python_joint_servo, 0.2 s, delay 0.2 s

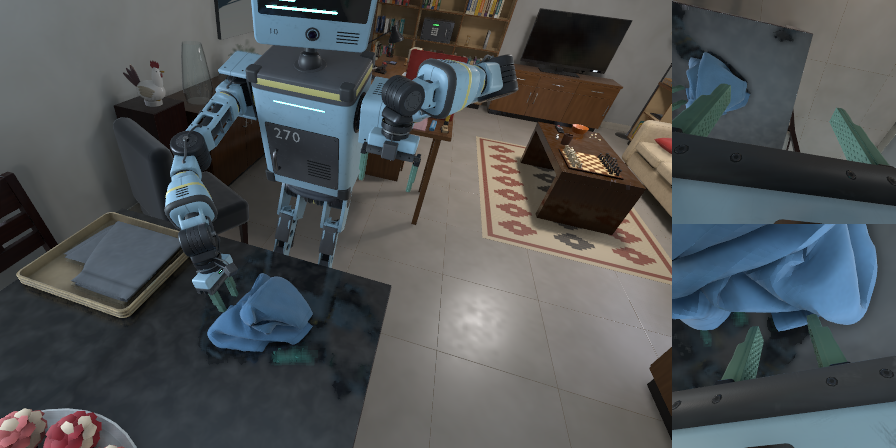R joints 87 4 -94 45 -84 62 -53, 580 -3 830, -1 31 -95, 100 1 -1, 50. L joints 0 123 31 121 -56 84 -137, 346 332 1186, 0 0 -100, 0 100 0, 110. Torso joints 486. Base. Camera 1115 421 1610, -77 -20 -60, -32 94 10
right.servo_j([1.513, 0.067, -1.641, 0.779, -1.474, 1.089, -0.930])
right.gripper.move(0.050)
left.servo_j([0.004, 2.146, 0.545, 2.120, -0.980, 1.470, -2.392])
left.gripper.move(0.110)
torso.move(0.486)
base.move(0.000, 0.000, 0.000)

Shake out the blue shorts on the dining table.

right.servo_j([1.503, 0.059, -1.642, 0.765, -1.476, 1.078, -0.937])
